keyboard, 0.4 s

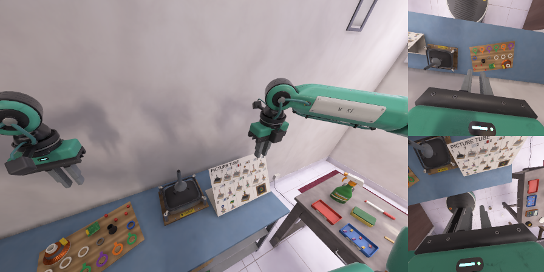R 204 319 364, 1 100 1, 93 -1 37, 18. L -364 323 244, 1 100 1, -93 1 -36, 18. Base. Head -12 34. Camera 862, 0 56 83, 100 -1 0

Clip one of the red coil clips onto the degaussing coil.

R> d5 f2 w3 L> d5 r1 w3 B 18 -68 -10.8
